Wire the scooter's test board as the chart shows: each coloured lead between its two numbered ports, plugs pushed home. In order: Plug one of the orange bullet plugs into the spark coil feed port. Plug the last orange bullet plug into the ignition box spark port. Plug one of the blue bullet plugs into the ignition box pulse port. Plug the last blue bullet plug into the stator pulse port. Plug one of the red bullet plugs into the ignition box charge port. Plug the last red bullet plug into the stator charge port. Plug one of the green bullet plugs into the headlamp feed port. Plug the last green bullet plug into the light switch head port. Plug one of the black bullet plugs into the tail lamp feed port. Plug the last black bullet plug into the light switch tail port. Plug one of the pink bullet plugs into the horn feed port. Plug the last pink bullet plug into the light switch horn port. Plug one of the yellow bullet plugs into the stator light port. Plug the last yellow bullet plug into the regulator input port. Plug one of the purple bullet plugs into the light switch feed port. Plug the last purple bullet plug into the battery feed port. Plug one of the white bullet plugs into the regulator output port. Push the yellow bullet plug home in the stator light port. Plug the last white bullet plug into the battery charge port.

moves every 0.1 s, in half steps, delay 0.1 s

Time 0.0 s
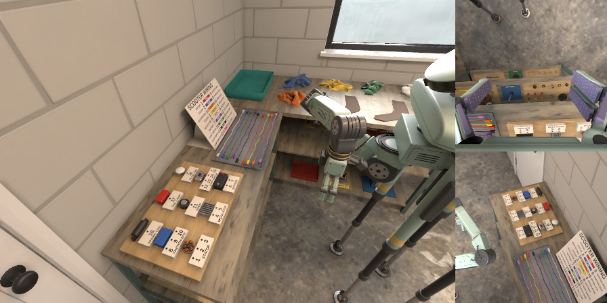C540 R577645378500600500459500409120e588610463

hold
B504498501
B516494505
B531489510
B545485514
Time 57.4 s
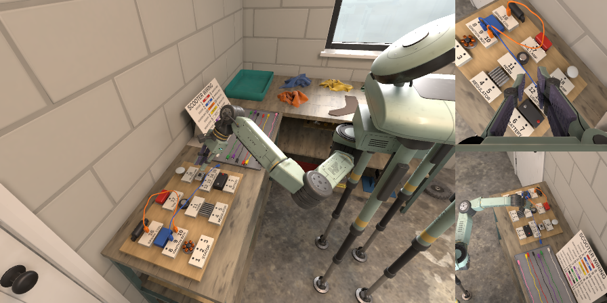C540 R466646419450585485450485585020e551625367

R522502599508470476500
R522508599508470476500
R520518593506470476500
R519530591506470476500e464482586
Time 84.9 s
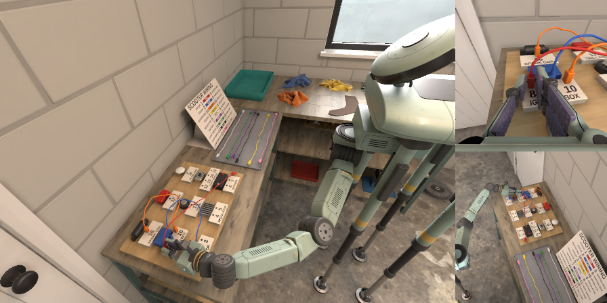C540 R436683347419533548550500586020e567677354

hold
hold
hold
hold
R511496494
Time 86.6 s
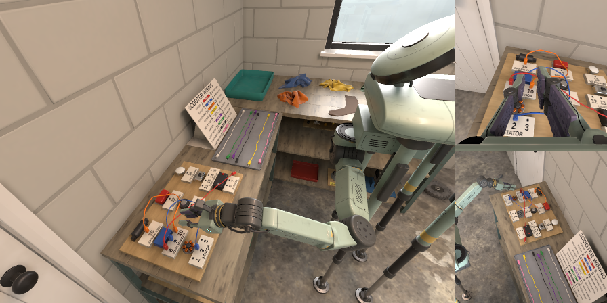C540 R457648357420552530524482595020e587658340

R544484590510472471500
R546494594510472471500
R546498596510474471500
R546502596510474471500
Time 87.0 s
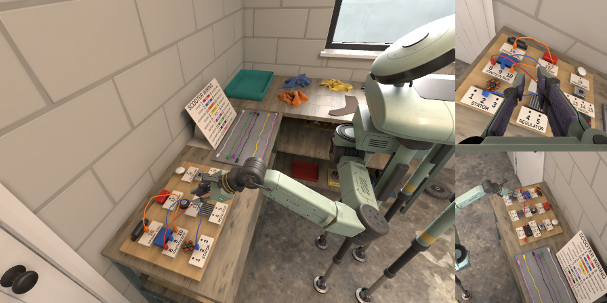C540 R466645375427566519500473596020e589643339

R546502594510474471500
R546502594510474469500
R546500594508474469500
R544500595509476471500
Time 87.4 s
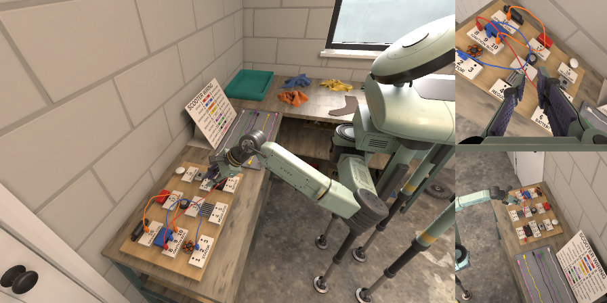C540 R477646397441580510473469591020e583626344

R546502594510476471500
R546504594510474471500
R546508594509474471500e448460545
R546518594509474471500e437488543
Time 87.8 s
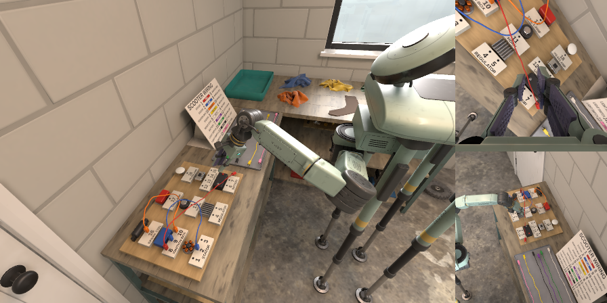C540 R485646414455589507454470583020e577618349

R543528587510474471500e431508543
R538544580510474471500e439512537
R535560572509474471500
R530574559509474471500
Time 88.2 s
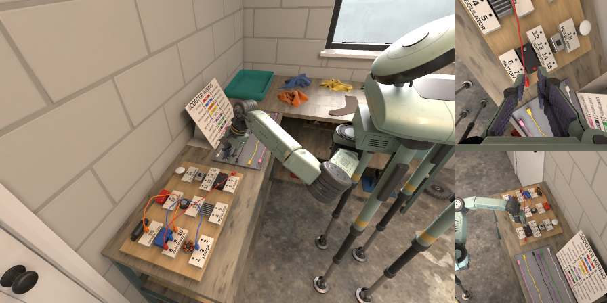C540 R494655434475597506431478569020e562617360

R523576545508478476500
R514572531508482482500
R510562522506488487500
R507542512
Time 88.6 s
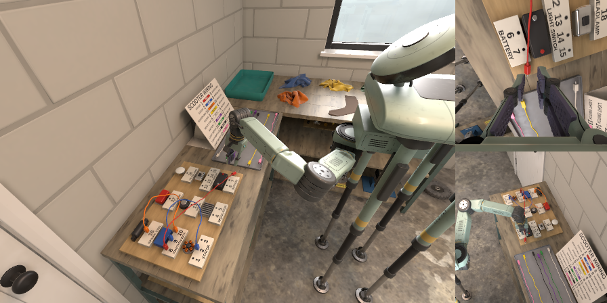C540 R498670441488599508420486558020e556622363

R505526507501498497500
R501512504
R501504502
hold
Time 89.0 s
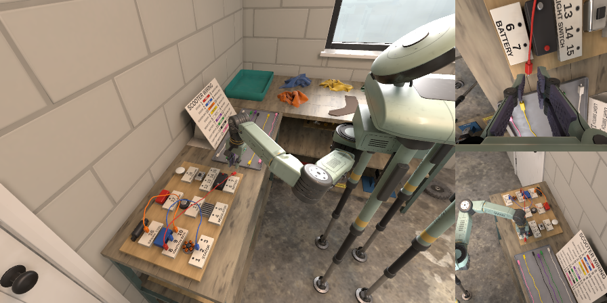C540 R498674442489599508419486557020e555624363

hold
R499508503495500493503
R498516505491498488500
R497526510486496480500
R497532510480496475500
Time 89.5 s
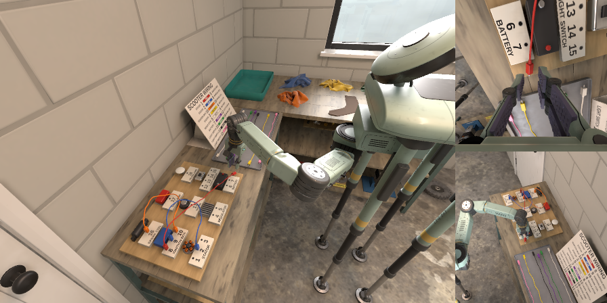C540 R498676443495600504418493557023e551623367

R498534511480496475500
R498534507484496480500
R498532501491498488500
R498528494496500495500
